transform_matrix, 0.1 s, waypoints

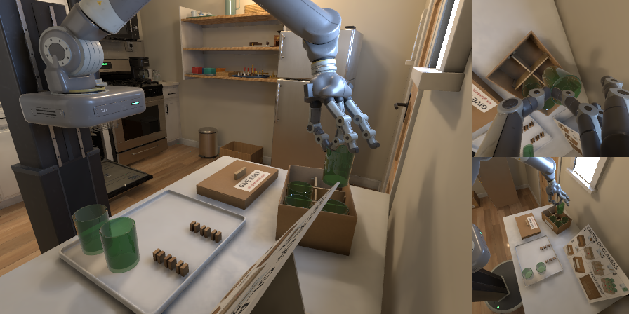R 755 104 219, 21 -20 -96, 71 -65 29, 0, tips 0 -10 175, 30 100 174, 0 10 177, -30 94 176. Base. Camera 729 -565 421, -30 88 -36, 94 33 1
matrix: 0.676 0.707 0.208 0.755 0.737 -0.647 -0.198 0.104 -0.005 0.287 -0.958 0.219; gripper: 0.000; thumb: 0.000 -0.010 0.175; index: 0.030 0.100 0.174; middle: 0.000 0.010 0.177; ring: -0.030 0.094 0.176
base: 0.000 0.000 0.000

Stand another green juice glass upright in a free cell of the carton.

matrix: 0.677 0.705 0.213 0.755 0.736 -0.648 -0.197 0.105 -0.001 0.290 -0.957 0.220; thumb: 0.000 0.008 0.165; middle: 0.000 -0.020 0.161
base: 0.001 0.000 0.001
